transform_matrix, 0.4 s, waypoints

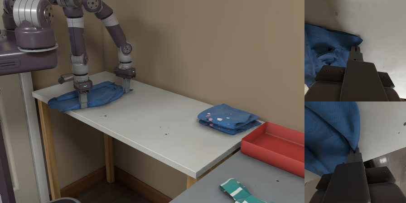R 269 58 16, 0 -1 -100, 4 -100 1, 4. L 526 145 15, 0 0 -100, 44 -90 0, 3. Base. Camera -129 -1343 624, 44 81 -38, 88 -48 0
right matrix: 0.999 0.039 -0.003 0.269 0.039 -0.999 -0.008 0.058 -0.003 0.008 -1.000 0.016; gripper: 0.004
left matrix: 0.899 0.438 -0.003 0.526 0.438 -0.899 0.001 0.145 -0.002 -0.002 -1.000 0.015; gripper: 0.003
base: 0.000 0.000 0.000

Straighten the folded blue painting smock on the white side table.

right matrix: 0.957 0.288 0.017 0.260 0.289 -0.954 -0.085 0.083 -0.008 0.086 -0.996 0.061
left matrix: 0.954 0.299 0.029 0.517 0.301 -0.949 -0.098 0.172 -0.002 0.103 -0.995 0.061
base: 0.000 0.000 0.001
